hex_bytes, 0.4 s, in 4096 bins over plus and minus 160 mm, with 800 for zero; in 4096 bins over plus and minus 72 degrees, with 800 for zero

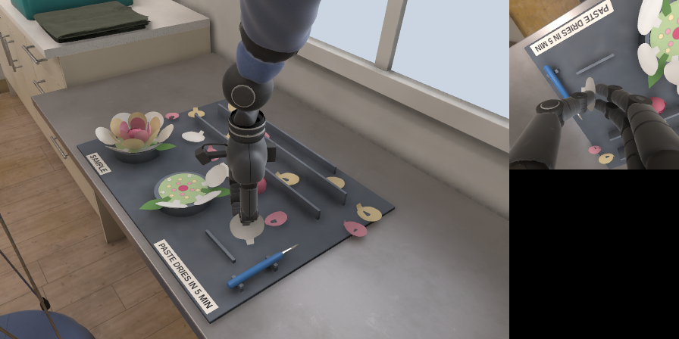R -2 536 585, 0 100 2, -13 -2 99, 0, tips 0 -9 176, 15 10 178, -15 10 178. Base. Camera 634, 2 60 80, 100 -3 0

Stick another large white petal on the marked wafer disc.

922B286AB8D287E896FFC800800800800800800800800800800800800
